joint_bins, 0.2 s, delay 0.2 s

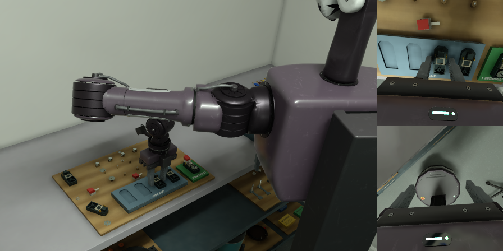R joints -4 2 -29 115 -1 -110 29, 370 -58 41, 0 0 -100, 0 -100 0, 110. L joints 96 82 -123 121 -66 -13 -22, 326 349 39, 0 0 -100, 52 -85 0, 37. Torso joints 745. Base. Camera -682 472 888, 83 -17 -53, -15 -99 8

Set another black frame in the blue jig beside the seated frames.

128 128 128 128 128 128 128 255 131 139 134 121 121 134 113 85 128 128 128 128
